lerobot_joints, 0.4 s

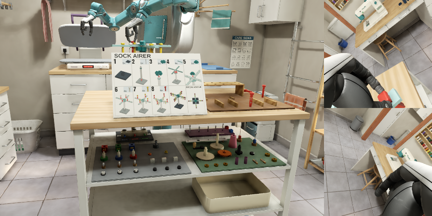R joints -16 65 30 128 61 -76 23, 377 -421 1235, 5 0 -100, 100 0 5, 27, tips 15 18 124, 15 76 125, 6 44 75. L joints 92 23 -101 127 49 -77 84, 358 8 1195, -1 4 -100, -89 45 3, 7, tips 16 -31 124, 16 -61 125, 6 -45 62. Torso joints 537. Base. Camera 1550 1126 1208, -78 -57 -27, -59 80 2
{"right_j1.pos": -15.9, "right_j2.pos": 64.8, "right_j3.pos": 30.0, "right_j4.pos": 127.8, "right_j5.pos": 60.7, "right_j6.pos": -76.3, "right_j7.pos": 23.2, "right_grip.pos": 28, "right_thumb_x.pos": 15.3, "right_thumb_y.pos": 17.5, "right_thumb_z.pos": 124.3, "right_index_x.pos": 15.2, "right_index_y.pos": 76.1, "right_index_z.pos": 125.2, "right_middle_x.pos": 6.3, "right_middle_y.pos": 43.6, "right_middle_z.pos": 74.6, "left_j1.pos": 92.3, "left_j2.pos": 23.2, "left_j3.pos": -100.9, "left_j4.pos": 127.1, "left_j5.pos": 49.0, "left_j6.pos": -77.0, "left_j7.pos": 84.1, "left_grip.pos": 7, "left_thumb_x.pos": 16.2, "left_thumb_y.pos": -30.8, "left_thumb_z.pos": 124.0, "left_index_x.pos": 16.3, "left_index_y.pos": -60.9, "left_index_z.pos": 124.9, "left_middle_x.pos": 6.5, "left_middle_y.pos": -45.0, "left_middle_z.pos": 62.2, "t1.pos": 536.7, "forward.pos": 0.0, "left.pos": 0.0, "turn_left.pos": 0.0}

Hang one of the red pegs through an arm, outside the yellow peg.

{"right_j1.pos": -16.1, "right_j2.pos": 64.6, "right_j3.pos": 29.7, "right_j4.pos": 127.7, "right_j5.pos": 60.4, "right_j6.pos": -76.0, "right_j7.pos": 23.1, "right_grip.pos": 28, "right_thumb_x.pos": 15.4, "right_thumb_y.pos": 17.4, "right_thumb_z.pos": 124.3, "right_index_x.pos": 15.2, "right_index_y.pos": 76.1, "right_index_z.pos": 125.2, "right_middle_x.pos": 6.3, "right_middle_y.pos": 43.6, "right_middle_z.pos": 74.8, "left_j1.pos": 91.6, "left_j2.pos": 23.0, "left_j3.pos": -102.2, "left_j4.pos": 126.8, "left_j5.pos": 47.3, "left_j6.pos": -76.3, "left_j7.pos": 84.8, "left_grip.pos": 0, "left_thumb_x.pos": 17.2, "left_thumb_y.pos": -40.4, "left_thumb_z.pos": 121.3, "left_index_x.pos": 17.5, "left_index_y.pos": -51.6, "left_index_z.pos": 122.0, "left_middle_x.pos": 6.5, "left_middle_y.pos": -45.0, "left_middle_z.pos": 62.1, "t1.pos": 539.4, "forward.pos": -0.1, "left.pos": 0.0, "turn_left.pos": 0.0}
